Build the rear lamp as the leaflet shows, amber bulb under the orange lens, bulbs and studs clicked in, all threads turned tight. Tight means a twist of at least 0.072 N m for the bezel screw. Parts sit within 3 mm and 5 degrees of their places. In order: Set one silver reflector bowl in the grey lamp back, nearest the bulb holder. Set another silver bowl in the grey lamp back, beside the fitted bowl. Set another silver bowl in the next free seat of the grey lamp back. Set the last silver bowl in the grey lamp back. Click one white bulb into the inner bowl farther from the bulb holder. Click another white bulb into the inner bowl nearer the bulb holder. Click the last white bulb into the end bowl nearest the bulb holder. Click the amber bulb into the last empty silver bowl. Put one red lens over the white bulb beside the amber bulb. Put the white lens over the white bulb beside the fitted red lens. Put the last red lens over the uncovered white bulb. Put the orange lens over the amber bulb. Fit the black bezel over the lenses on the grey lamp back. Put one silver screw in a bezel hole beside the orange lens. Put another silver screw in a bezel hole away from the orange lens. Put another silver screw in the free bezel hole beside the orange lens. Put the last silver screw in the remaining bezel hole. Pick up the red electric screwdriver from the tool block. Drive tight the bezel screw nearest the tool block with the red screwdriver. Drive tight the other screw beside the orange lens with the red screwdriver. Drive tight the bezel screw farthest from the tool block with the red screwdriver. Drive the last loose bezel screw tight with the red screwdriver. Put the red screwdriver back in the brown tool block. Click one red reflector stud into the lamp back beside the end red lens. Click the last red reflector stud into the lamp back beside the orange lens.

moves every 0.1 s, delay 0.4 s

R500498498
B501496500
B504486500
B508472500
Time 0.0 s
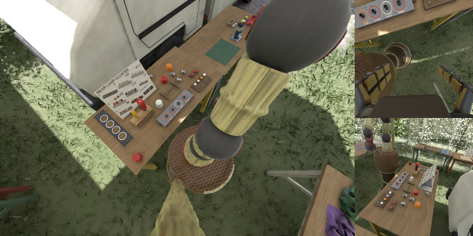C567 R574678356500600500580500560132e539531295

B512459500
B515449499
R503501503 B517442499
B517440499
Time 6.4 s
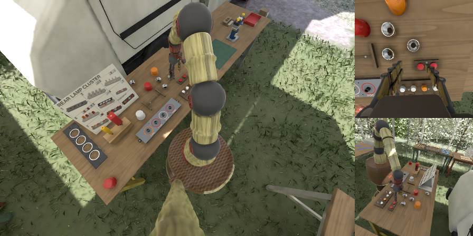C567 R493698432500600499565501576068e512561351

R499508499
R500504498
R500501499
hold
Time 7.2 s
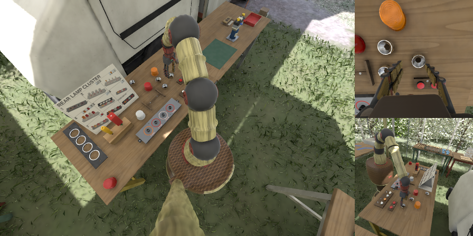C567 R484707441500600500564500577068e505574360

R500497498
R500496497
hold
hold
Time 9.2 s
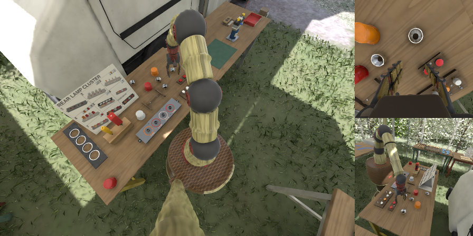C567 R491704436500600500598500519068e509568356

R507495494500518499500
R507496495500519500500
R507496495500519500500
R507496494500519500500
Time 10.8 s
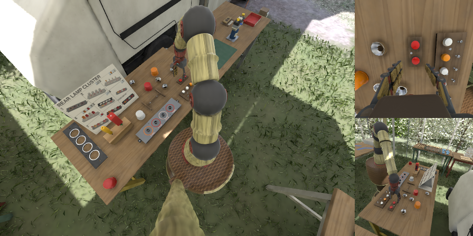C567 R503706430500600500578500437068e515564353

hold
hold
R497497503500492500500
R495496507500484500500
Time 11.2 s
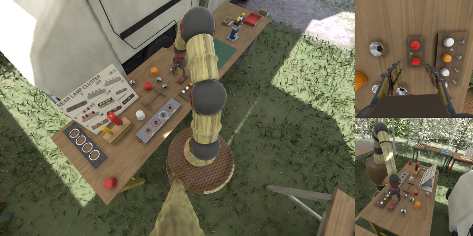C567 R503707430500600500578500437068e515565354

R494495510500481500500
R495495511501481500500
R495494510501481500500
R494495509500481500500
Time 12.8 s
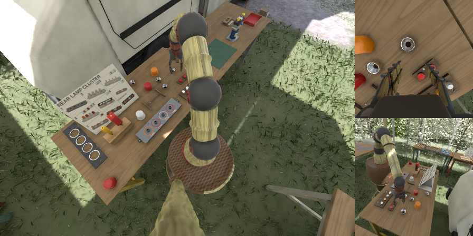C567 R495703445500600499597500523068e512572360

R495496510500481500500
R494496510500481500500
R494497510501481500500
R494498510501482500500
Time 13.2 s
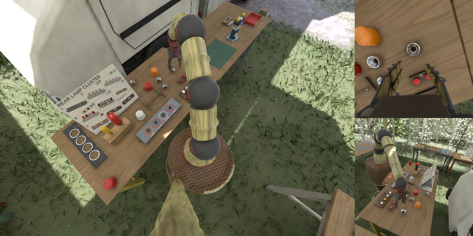C567 R493702450500600500588500548068e511574362

R493501512500487500500
R493505513500492500500
R495510509
R497512504
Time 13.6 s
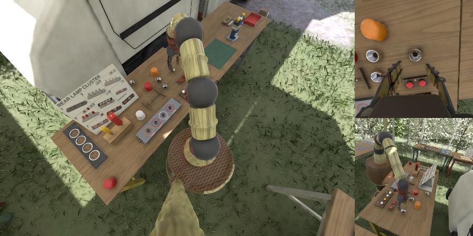C567 R491701454500600500571500571068e510578365

R499508500
R500504498
R500500498
hold
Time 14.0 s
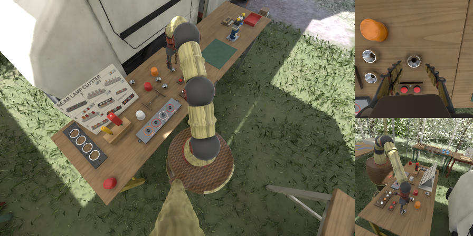C567 R489704459500600499563500577068e508584368

hold
hold
R499507499
R499515498
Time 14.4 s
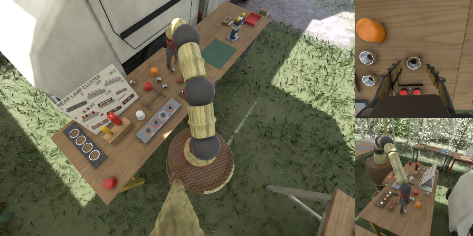C567 R488707460500600500563500577068e508586369

R499520498
R499516499
R499512498
R500507498
R500503498
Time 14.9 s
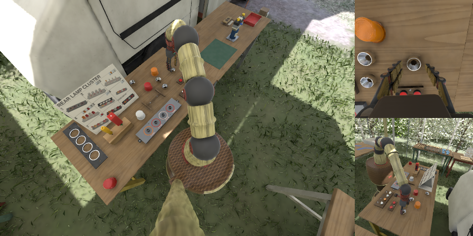C567 R488710460500600499563500577068e507588370

hold
hold
R500498499501500500477
hold
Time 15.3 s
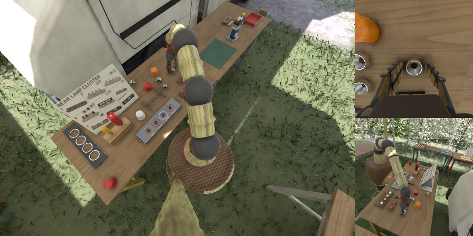C567 R488717459500600500563500577068e507592371

R500498498500500500500
hold
hold
hold
hold
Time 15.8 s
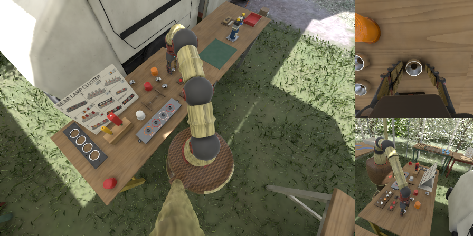C567 R488717460500600500563500577068e507592371

hold
hold
R500498499500500500497
hold
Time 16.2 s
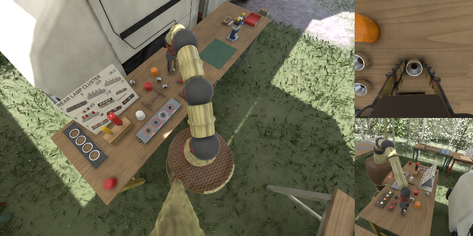C567 R488717459500600500563500577048e507592371

hold
R500498498
hold
hold
hold
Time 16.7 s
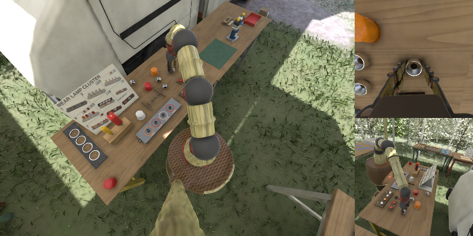C567 R488717460500600500563500577047e507592372

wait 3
R500486498
R500474495
R499463486
R499464471
R499470459
R499480450
R498489446
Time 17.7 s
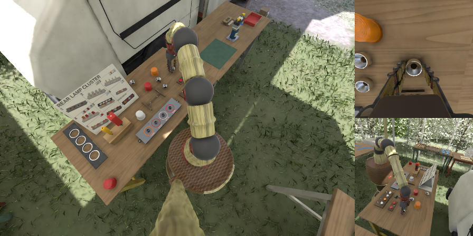C567 R488712459500600500563500577047e507589369

R498494445
R498497444
R499498444
R499498444
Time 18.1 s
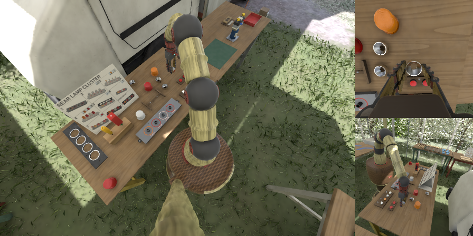C567 R487701444500600501564500577047e508572359

R498498444
R498498445
R498499445
R499499445
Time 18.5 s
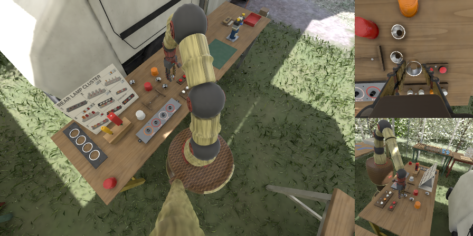C567 R487700422500600501564499577047e508559346

R499499444
R499499445
R499501446
R499503452
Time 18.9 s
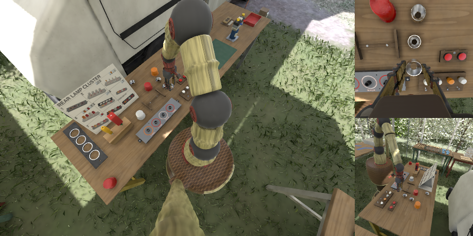C567 R486700399500600501564499577047e508551334

R499505460
R500508474
R500510486
R501508496
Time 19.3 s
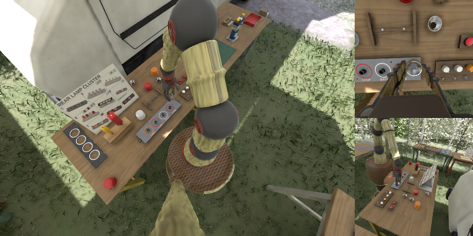C567 R485700377500600501564499577047e508544322

R501504499
R501501500
hold
hold
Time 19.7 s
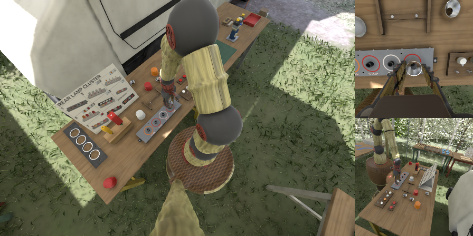C567 R485704365500600500564499577047e507544319

hold
hold
hold
R501499500
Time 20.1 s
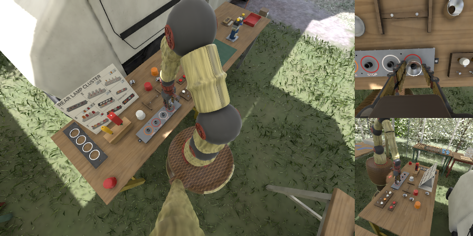C567 R485706365500600500563500577047e507545319

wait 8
R499505498
R498511496
R498513496
R499511499
R501509499
R501506499
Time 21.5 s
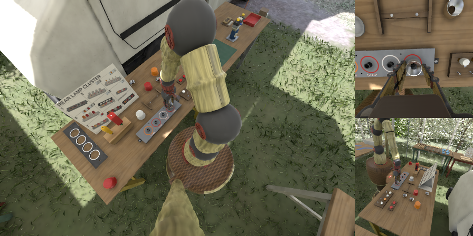C567 R485706365500600500564500577047e506545320

R501502500
hold
hold
R500500500500500501513
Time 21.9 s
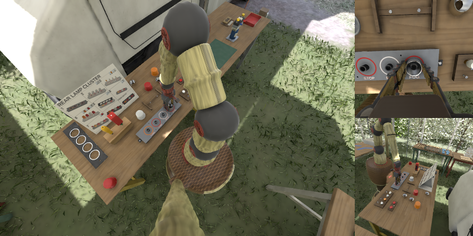C567 R484712364500600500564500577047e504548324

hold
hold
hold
hold
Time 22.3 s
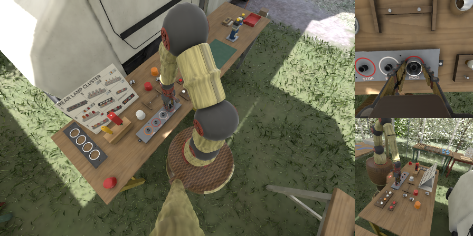C567 R484713364500600500564500577047e504549324

R501499499
hold
hold
hold
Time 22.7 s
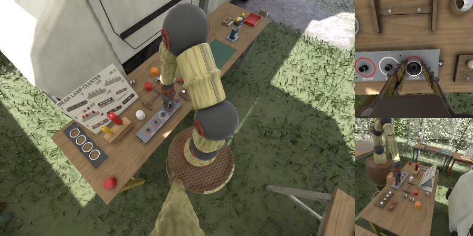C567 R484713365500600500564500577050e504549324

hold
R500488500
R500477502
R498473513
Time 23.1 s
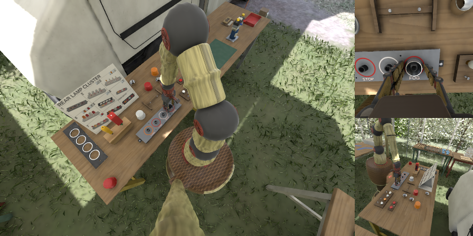C567 R484713364499600500564501577060e504549324

R497478525500500499507
R493485542
R491491553500500500500
R491495557
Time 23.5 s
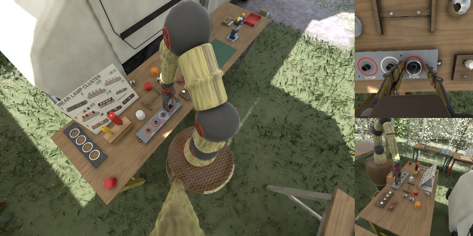C567 R484709365499600500564500577060e506546321

R491497557
R491499556
R490500555501501500500
R491502551
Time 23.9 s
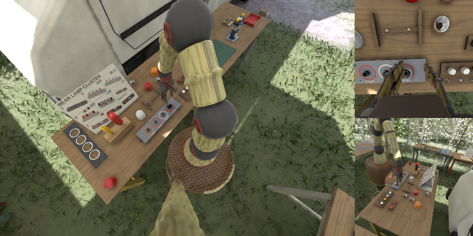C567 R481702381500600500563500577060e505547326

R493505545
R495508530
R497510515
R499507504
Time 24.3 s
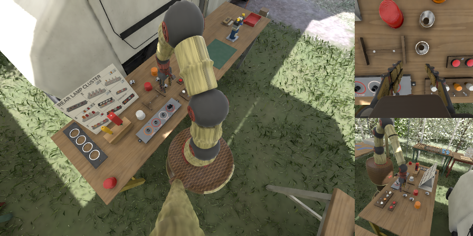C567 R477702404500600499564501577067e503555339

R500504499
R500501498
hold
R500499499
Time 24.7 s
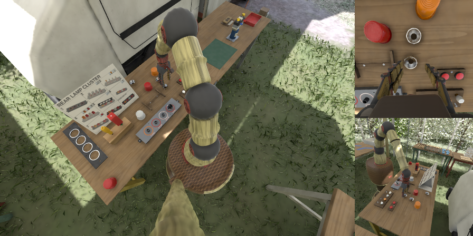C567 R475706417500600499564501577067e501563347

hold
hold
hold
R500498498
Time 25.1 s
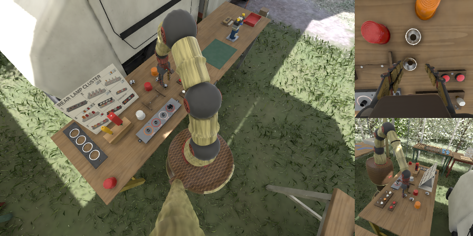C567 R474707418500600500564500577067e501564348

hold
R500498498
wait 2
R496505494
R493513491
R494518491
R497517495
R499514498
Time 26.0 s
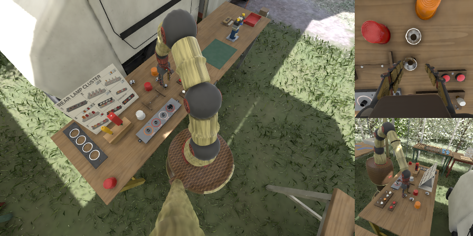C567 R474707418500600500564500577067e501564348

R500510499
R501504499
hold
hold
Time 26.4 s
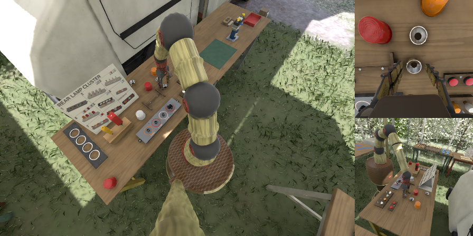C567 R472714415500600500564500577067e499567349

R500498499500500500478
R500499499
hold
hold
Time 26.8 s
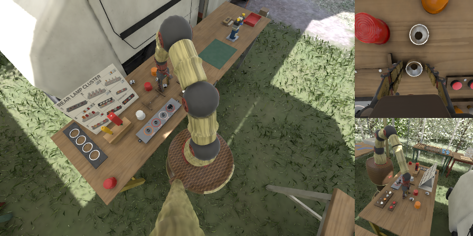C567 R472717415500600500564500577067e498569350

hold
hold
hold
hold
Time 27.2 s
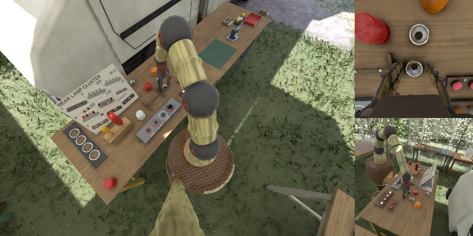C567 R472718415500600500564500577067e498569351

hold
R500498499500500500497
hold
hold
